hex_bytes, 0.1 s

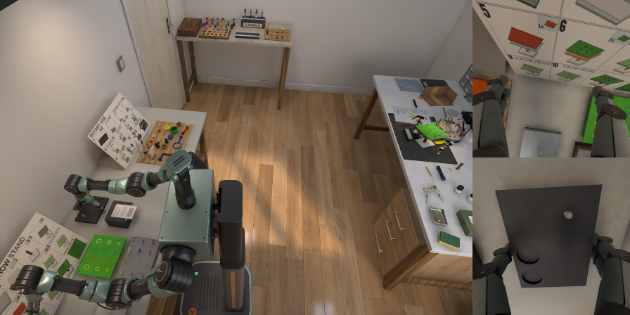R -796 1367 825, 0 100 0, -99 0 13, 113, tips 0 -66 146, 12 65 147, -12 65 147. L -783 1236 337, -29 96 0, 1 0 100, 126, tips 0 75 145, 12 -74 147, -12 -74 147. Base. Camera 1384, 0 75 66, 100 0 0

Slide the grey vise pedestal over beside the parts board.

7907F27FD8008008003808008008008008008008008008008037F6806800800800000800800800800800800800800800800800800
